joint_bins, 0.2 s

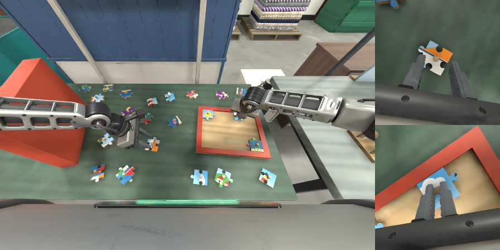R joints 63 47 -92 95 -137 67 87, 501 -267 33, 37 -18 -91, -43 -90 0, 10. L joints 85 60 -123 120 -104 36 -20, 341 170 59, 7 -40 -91, -99 -16 -1, 40. Torso joints 474. Base. Head 0 57. Camera 110 0 534, 55 0 -84, 0 -100 0

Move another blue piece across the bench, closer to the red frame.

128 128 128 128 128 128 128 1 120 121 128 119 127 123 128 77 128 128 128 128 128 128
